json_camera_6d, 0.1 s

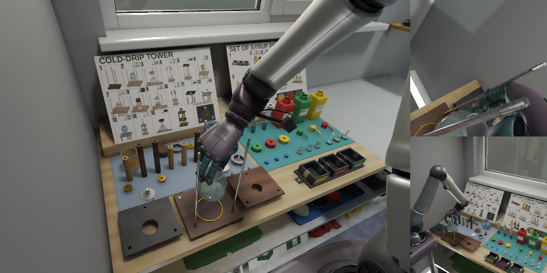R 23 89 542, -18 73 66, -64 42 -64, 41, tips 15 18 124, 24 74 125, 6 74 125, -10 42 56, -22 42 51. Base. Camera 1383, 6 -78 -63
{"arm": {"position": [0.023, 0.089, 0.542], "rotation": [0.748, 0.537, -0.389, -0.638, 0.421, -0.645], "gripper": 0.041, "thumb": [0.015, 0.018, 0.124], "index": [0.024, 0.074, 0.125], "middle": [0.006, 0.074, 0.125], "ring": [-0.010, 0.042, 0.056], "little": [-0.022, 0.042, 0.051]}, "base": [0.000, 0.000, 0.000]}

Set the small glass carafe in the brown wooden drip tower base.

{"arm": {"position": [0.020, 0.126, 0.572], "rotation": [0.748, 0.540, -0.386, -0.638, 0.424, -0.642], "gripper": 0.026, "thumb": [0.017, 0.036, 0.121], "index": [0.023, 0.064, 0.124], "middle": [0.006, 0.066, 0.123], "ring": [-0.011, 0.042, 0.057], "little": [-0.022, 0.042, 0.051]}, "base": [0.000, 0.000, 0.000]}
